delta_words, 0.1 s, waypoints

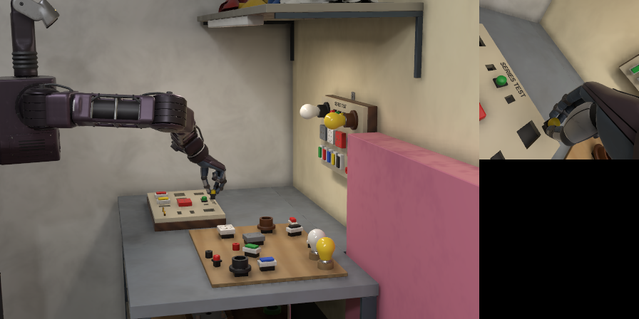R -87 462 1994, -1 100 0, 86 1 51, 10, tips 13 27 105, 20 49 105, 5 50 106, -8 35 47, -18 35 43. Base. Camera 564, 0 18 98, 100 2 0

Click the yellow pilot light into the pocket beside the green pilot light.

R left 20 down 4 away 62 cw 1 close 10t500510497i499497499m500493497r500499501l501499500 B500500500
